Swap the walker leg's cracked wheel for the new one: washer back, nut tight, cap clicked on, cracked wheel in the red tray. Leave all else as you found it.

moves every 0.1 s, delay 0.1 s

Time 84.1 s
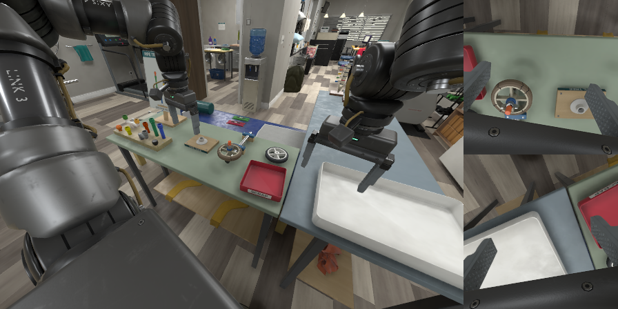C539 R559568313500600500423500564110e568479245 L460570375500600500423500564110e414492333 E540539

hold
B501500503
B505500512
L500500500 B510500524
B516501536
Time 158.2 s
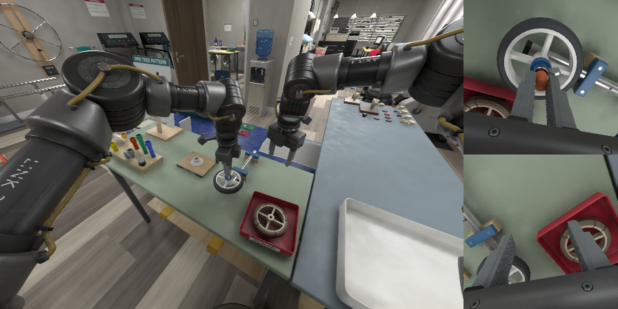C539 R545595359500600501568501427062e590511318 L498607357501600501530499595014e450523320 E497539

L500501499
L500500499
hold
hold
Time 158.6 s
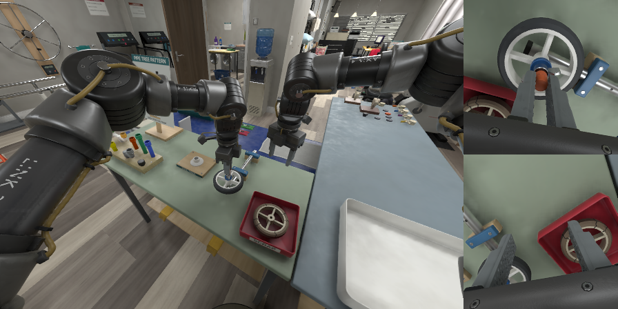C539 R545595358500600500568500427062e590510317 L498607356500600500530500595014e450522319 E497539

L499500499500500500520
hold
hold
hold
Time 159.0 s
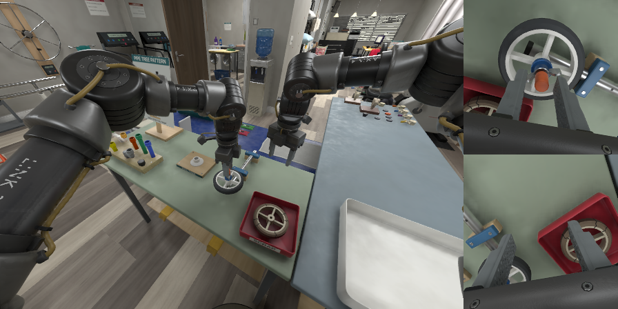C539 R545595359500600500568500427062e590510317 L498607356500600500530500595034e450522319 E497539

L500494501500500500540
L500482501500500500540
L494471502500500500527
L483465504e493472488
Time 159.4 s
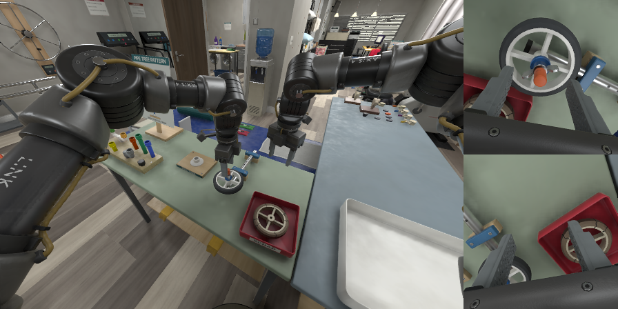C539 R545595358500600500568500427062e590510317 L497601356500600500530500595074e450519317 E497539

L472465508e487468486
L465469511
L466477510
L473484509
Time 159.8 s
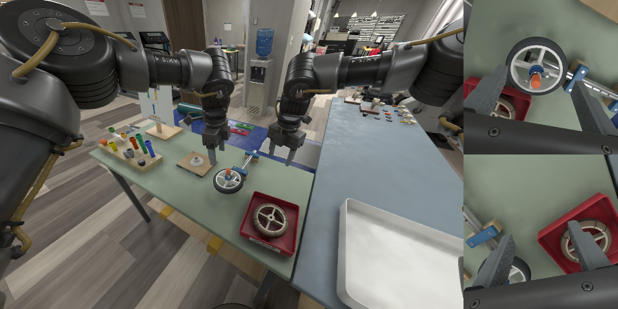C539 R545595359500600500568500427062e590510317 L485589360500600500530500595075e443509313 E497539

L484490505
L493496502
hold
hold
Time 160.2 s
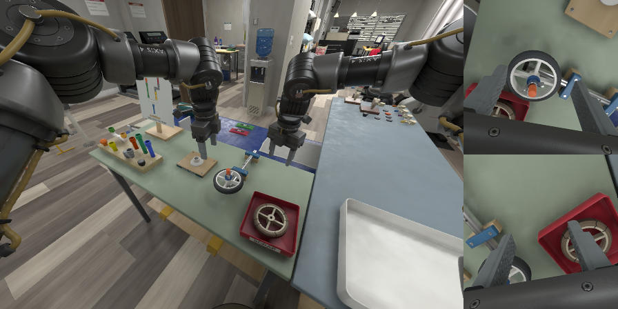C539 R545595359500600500568500427062e590510317 L481586361500600500530500595075e441507312 E497539

hold
hold
hold
hold
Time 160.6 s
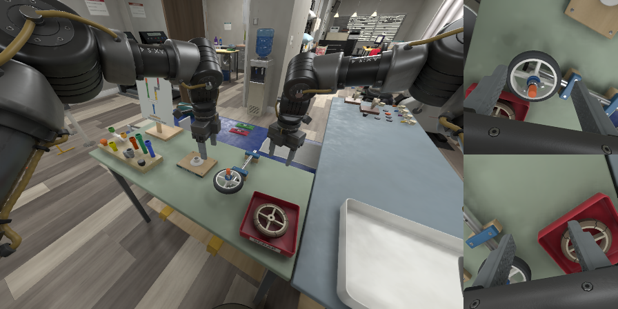C539 R545595359500600500568500427062e590510317 L481586361500600500530500595075e441507312 E497539

hold
hold
hold
hold
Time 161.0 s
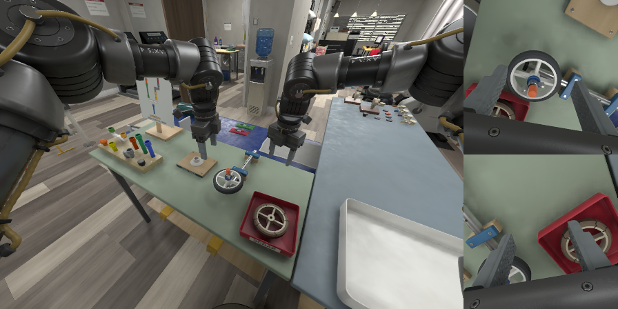C539 R545595359500600500568500427062e590510317 L481586361500600500530500595075e441507312 E497539

done
